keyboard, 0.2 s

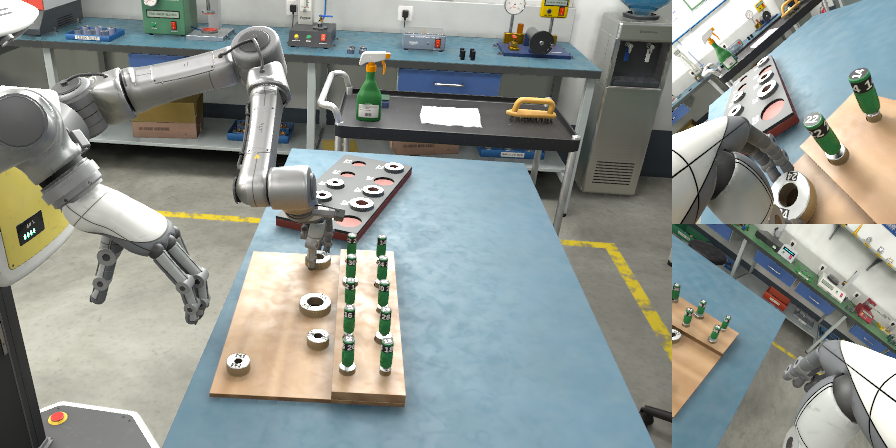R -207 433 637, 0 100 0, 99 0 -15, 104, tips 9 -10 133, 25 112 135, 7 113 135, -11 113 131. L -15 665 1147, 1 100 4, -26 4 -97, 46, tips 13 -18 134, 26 -80 136, 7 -81 135, -11 -44 65. Base. Camera 694, 2 46 89, 100 -3 0

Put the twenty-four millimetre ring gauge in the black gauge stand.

L> d2 r13 w4 e1 x15 thumb 0 0 1 ring 0 -1 -2
